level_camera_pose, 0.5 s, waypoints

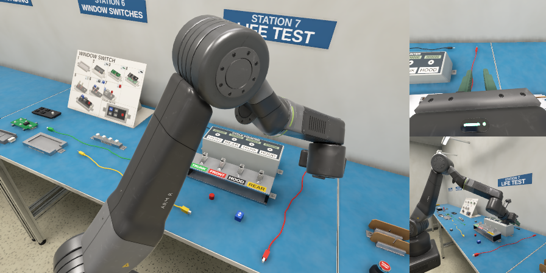R 375 489 579, 39 60 70, 90 -11 -41, 26. Base. Camera 1498, 2 57 82, 100 -4 0
R594622395539560570590489459026 B500500500

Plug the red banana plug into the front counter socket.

R611648432543565563582500443026
